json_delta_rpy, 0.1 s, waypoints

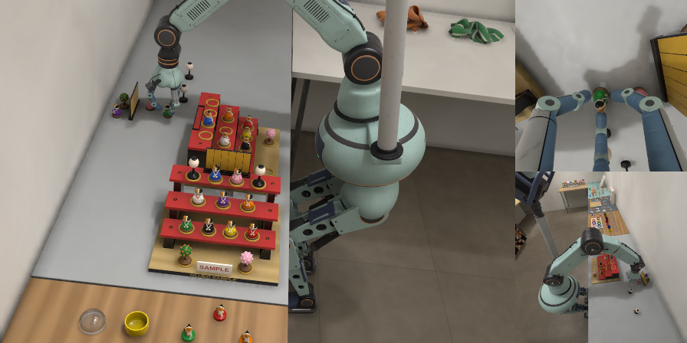R 515 5 773, -1 0 -100, 57 -82 0, 34, tips 0 -25 146, 22 13 147, -22 13 146. Base. Camera 280 1530 1808, -3 -77 -63, -99 -5 11

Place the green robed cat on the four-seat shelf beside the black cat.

{"arm": {"grip": 0.14, "thumb": {"thumb_x": 0.0, "thumb_y": 11.0, "thumb_z": 0.0}, "index": {"index_x": -10.0, "index_y": -6.0, "index_z": 0.0}, "middle": {"middle_x": 10.0, "middle_y": -6.0, "middle_z": 0.0}}, "base": {"forward": 0.0, "left": 0.2, "turn_left": 0.0}}
